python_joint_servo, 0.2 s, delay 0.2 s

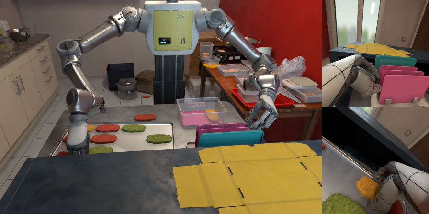R joints 51 58 -69 81 44 -41 54, 766 -386 31, 2 0 -100, 100 -1 2, 56, tips 13 14 134, 26 86 136, 7 86 136, -11 44 64. L joints 20 49 -30 106 35 -33 71, 698 255 117, 28 -67 -69, -96 -22 -18, 16, tips 16 -35 135, 26 -67 135, 7 -67 135, -11 -43 71. Torso joints 840. Base. Camera 1420 -132 614, -87 4 -48, 5 100 -1
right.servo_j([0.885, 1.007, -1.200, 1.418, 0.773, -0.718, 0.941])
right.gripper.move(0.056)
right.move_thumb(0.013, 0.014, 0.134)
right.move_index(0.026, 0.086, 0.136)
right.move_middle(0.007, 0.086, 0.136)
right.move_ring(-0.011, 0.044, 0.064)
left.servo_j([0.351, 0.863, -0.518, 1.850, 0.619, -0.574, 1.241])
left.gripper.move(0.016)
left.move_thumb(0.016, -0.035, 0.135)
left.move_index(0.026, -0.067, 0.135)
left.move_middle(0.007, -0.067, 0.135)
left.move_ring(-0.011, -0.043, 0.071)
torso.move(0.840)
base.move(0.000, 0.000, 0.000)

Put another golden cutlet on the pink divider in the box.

right.servo_j([0.923, 1.088, -1.186, 1.583, 0.832, -0.778, 0.895])
right.gripper.move(0.041)
right.move_thumb(0.012, 0.022, 0.134)
right.move_index(0.026, 0.082, 0.135)
right.move_middle(0.007, 0.082, 0.135)
right.move_ring(-0.011, 0.045, 0.063)
left.move_index(0.026, -0.066, 0.135)
